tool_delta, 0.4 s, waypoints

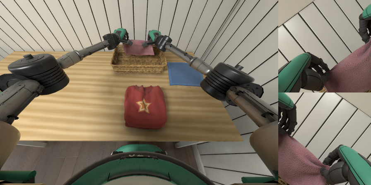R 73 344 687, -15 79 60, -17 -62 77, 1, tips 15 44 122, 17 61 126, 4 60 127, -13 52 122, -28 54 109. L -95 336 692, 14 79 60, -16 62 -77, 0, tips 20 -47 121, 24 -63 126, 3 -58 125, -12 -54 121, -27 -56 109. Base. Head 0 49. Camera 498, 0 82 57, 100 0 0

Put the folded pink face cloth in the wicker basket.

R499486516501500500499t504526486i503478491m501488494r500499500l500499500 L500515517499500500500t499477487i496522491m501509495r500499500l500500500 B500500500 E500500
